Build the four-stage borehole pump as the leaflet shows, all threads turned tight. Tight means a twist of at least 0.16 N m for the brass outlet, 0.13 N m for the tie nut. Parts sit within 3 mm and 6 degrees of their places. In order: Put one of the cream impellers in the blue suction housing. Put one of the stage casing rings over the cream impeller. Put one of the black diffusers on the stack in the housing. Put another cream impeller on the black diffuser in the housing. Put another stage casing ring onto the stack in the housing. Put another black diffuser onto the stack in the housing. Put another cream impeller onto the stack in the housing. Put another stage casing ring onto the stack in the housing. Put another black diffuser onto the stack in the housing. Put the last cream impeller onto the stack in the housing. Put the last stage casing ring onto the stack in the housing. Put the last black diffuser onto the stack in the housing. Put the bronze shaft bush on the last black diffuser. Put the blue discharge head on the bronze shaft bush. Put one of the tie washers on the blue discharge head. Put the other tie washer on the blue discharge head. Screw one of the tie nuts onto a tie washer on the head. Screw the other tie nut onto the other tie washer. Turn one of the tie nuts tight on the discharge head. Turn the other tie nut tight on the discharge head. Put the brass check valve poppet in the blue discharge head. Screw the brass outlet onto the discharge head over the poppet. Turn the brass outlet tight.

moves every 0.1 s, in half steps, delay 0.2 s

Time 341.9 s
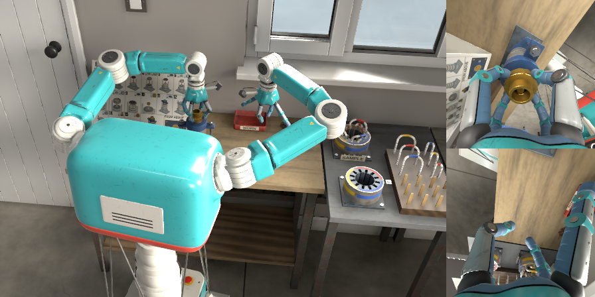C540 R543754593500600500561500579028t500479624i596500609m500521623r404500608e585712536 L479760606499600499587500451048t500530622i530500622m500469622r469500622e408713609

L497498490498612501500m498535481r536501480
L497498490498612501500m498535481r536501480
L496498493498612501500i468501484m498535480r536501479
L496498493498612501500i468501484m498535480r536501479
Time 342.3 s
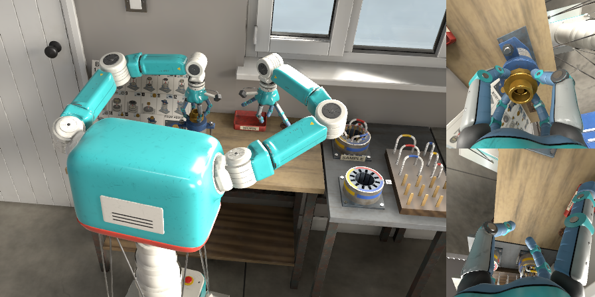C540 R543755594500600500561500580028t500479624i596500609m500521623r404500608e585712536 L479760606498600500521501402048t500530622i530500622m500469622r469500622e409716609

L496498493500612500500i468501485m498535481r536501480
L496498493500612500500i468501485m498535481r536501480
L497498495498612501500i468501484m498535480r536501479
L497498495500612500500i468501484m498535480r536501479
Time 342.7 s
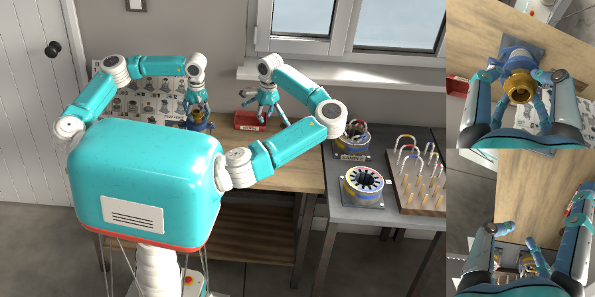C540 R543754593500600500561500580028t500479624i596500609m500521623r404500608e585712536 L479760605499600502441501419048t500530622i530500622m500469622r469500622e408718610

L497498497500604500500i468501485m498535481r536501480
L497498497501566502500i468501485m498535481r536501480
L497498497501524502500i468501485m498535481r536501480
L497498497500504500500i468501485m498535481r536501480
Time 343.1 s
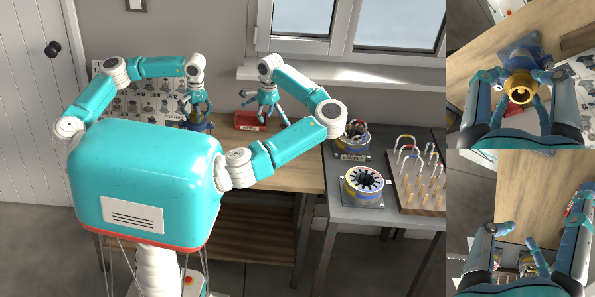C540 R543754593500600500561500580028t500479624i596500609m500521623r404500608e585712536 L479761605500600501401501488048t500530622i530500622m500469622r469500622e408720610

Li468501485m498535481r536501480
Lt500481493i475501490m498528487r529501487
Lt500493498i491500498m499510497r511500497
Lt500501500i501500500m500499500r499500500
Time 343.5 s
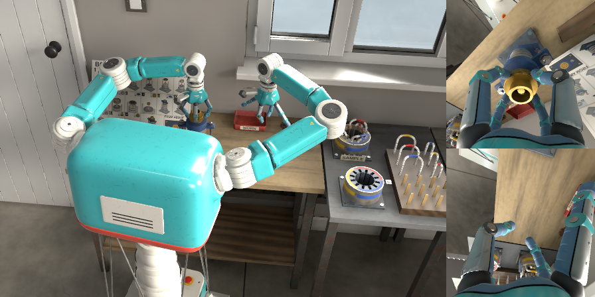C540 R543754593500600500561500579028t500479624i596500609m500521623r404500608e585712536 L479761605500600501400500499048t500530622i530500622m500469622r469500622e408721610

Lt500502500i502500500m500498500r498500500
L499500496t500503500i503500500m500498500r498500500
Lt500504500i504500500m500497500r497500500
Lt500506500i506500500m500495500r495500500
Lt500505501i506500501m500495501
hold
